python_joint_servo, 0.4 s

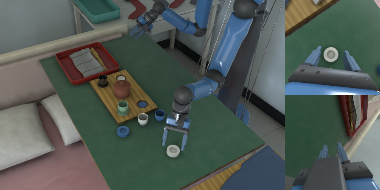R joints 4 -6 134 3 -86 -93, 502 -236 87, 67 0 -75, 75 0 67, 33. L joints 38 28 89 -9 -91 -162, 530 611 59, 24 38 -89, 85 -53 0, 71. Torso joints 547. Base. Camera 884 1376 1097, -20 -71 -67, -97 25 2
right.servo_j([0.075, -0.098, 2.334, 0.054, -1.508, -1.631])
right.gripper.move(0.033)
left.servo_j([0.664, 0.489, 1.551, -0.154, -1.592, -2.833])
left.gripper.move(0.071)
torso.move(0.547)
base.move(0.000, 0.000, 0.000)

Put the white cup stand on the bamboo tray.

left.servo_j([0.668, 0.475, 1.515, -0.153, -1.543, -2.828])
